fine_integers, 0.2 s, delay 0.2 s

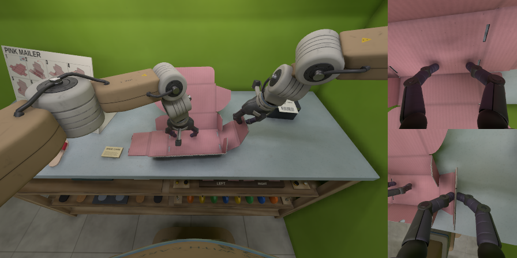R 485 -174 109, 34 18 -92, 5 -98 -17, 0, tips 0 -2 144, 0 13 145. L 492 42 21, 28 -2 -96, 1 100 -2, 54, tips 0 36 146, 0 -35 147. Base. Head 0 50. Camera 101 -1 531, 64 0 -77, 0 -100 0
48532,-17441,10862,-29174,-263,-5188,0,0,-212,14359,0,1255,14512,49237,4240,2061,115,28570,-255,5425,0,3571,14592,0,-3514,14660,0,0,0,-10,8734

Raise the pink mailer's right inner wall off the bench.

48593,-17899,12528,-29181,-263,-5183,2460,0,-2388,14488,0,2806,14541,49255,4214,2049,126,28568,-258,5957,0,3744,14592,0,-3789,14655,-2,10,0,-14,8733
